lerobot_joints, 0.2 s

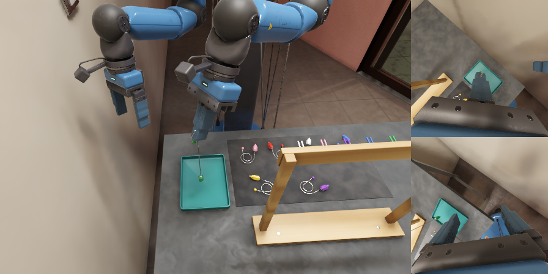R joints 31 -7 120 8 -100 -164, 399 -368 166, 27 0 -96, -67 -72 -19, 94. L joints -42 26 87 0 -86 166, 526 -187 233, 34 -30 -89, -81 -58 -11, 0. Torso joints 790. Camera 868 -169 617, -65 -1 -76, 1 100 -3
{"right_j1.pos": 30.6, "right_j2.pos": -6.6, "right_j3.pos": 120.0, "right_j4.pos": 8.0, "right_j5.pos": -100.0, "right_j6.pos": -164.4, "right_grip.pos": 100, "left_j1.pos": -42.1, "left_j2.pos": 26.0, "left_j3.pos": 86.6, "left_j4.pos": 0.0, "left_j5.pos": -85.6, "left_j6.pos": 166.2, "left_grip.pos": 0, "t1.pos": 790.3}

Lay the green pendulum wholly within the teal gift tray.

{"right_j1.pos": 30.5, "right_j2.pos": -6.6, "right_j3.pos": 120.0, "right_j4.pos": 8.0, "right_j5.pos": -100.0, "right_j6.pos": -164.4, "right_grip.pos": 100, "left_j1.pos": -42.1, "left_j2.pos": 25.2, "left_j3.pos": 84.7, "left_j4.pos": 0.1, "left_j5.pos": -83.0, "left_j6.pos": 165.8, "left_grip.pos": 0, "t1.pos": 790.3}
